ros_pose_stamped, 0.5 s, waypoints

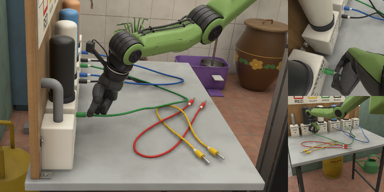R 620 -471 821, 61 -5 -79, -72 -47 -52, 0, tips 16 36 107, 19 53 109, 7 45 63, -10 43 56. Base. Camera 1355 92 1317, -80 -44 -41, -51 85 9
pose: {position: {x: 0.6202, y: -0.4706, z: 0.8205}, orientation: {x: -0.806, y: 0.497, z: -0.287, w: 0.144}}
gripper: {position: 0.0000}
thumb: {thumb_x: 0.0164, thumb_y: 0.0363, thumb_z: 0.1068}
index: {index_x: 0.0189, index_y: 0.0529, index_z: 0.1085}
middle: {middle_x: 0.0067, middle_y: 0.0449, middle_z: 0.0630}
ring: {ring_x: -0.0099, ring_y: 0.0432, ring_z: 0.0557}
base: {forward: 0.0000, left: 0.0000, turn_left: 0.000}

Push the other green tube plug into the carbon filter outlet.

pose: {position: {x: 0.6189, y: -0.4713, z: 0.8217}, orientation: {x: -0.806, y: 0.497, z: -0.287, w: 0.145}}
gripper: {position: 0.0127}
thumb: {thumb_x: 0.0176, thumb_y: 0.0271, thumb_z: 0.1064}
index: {index_x: 0.0172, index_y: 0.0672, index_z: 0.1076}
middle: {middle_x: 0.0067, middle_y: 0.0434, middle_z: 0.0733}
ring: {ring_x: -0.0099, ring_y: 0.0404, ring_z: 0.0650}
